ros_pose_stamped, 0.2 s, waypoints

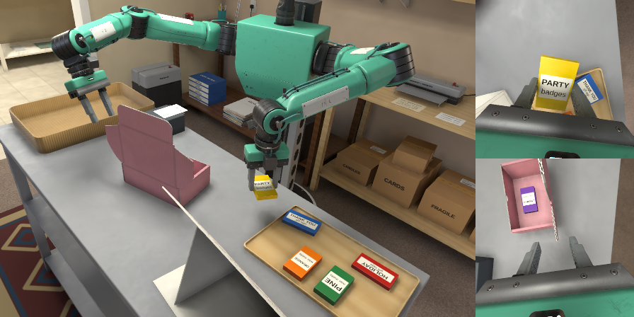R 765 -255 1039, 2 44 -90, 100 -3 0, 50. L 678 242 937, 0 2 -100, -66 75 1, 57. Base. Camera 1412 531 1528, -75 -38 -55, -49 87 6
right_pose: {position: {x: 0.7646, y: -0.2553, z: 1.0385}, orientation: {x: -0.700, y: -0.678, z: -0.163, w: 0.155}}
right_gripper: {position: 0.0500}
left_pose: {position: {x: 0.6775, y: 0.2420, z: 0.9372}, orientation: {x: -0.354, y: 0.935, z: 0.007, w: 0.005}}
left_gripper: {position: 0.0569}
base: {forward: 0.0000, left: 0.0000, turn_left: 0.000}

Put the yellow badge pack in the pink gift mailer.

right_pose: {position: {x: 0.7645, y: -0.2550, z: 1.0386}, orientation: {x: -0.700, y: -0.678, z: -0.163, w: 0.155}}
left_pose: {position: {x: 0.6761, y: 0.1816, z: 0.9404}, orientation: {x: -0.477, y: 0.879, z: 0.003, w: 0.004}}
left_gripper: {position: 0.0552}
base: {forward: 0.0001, left: 0.0000, turn_left: 0.000}
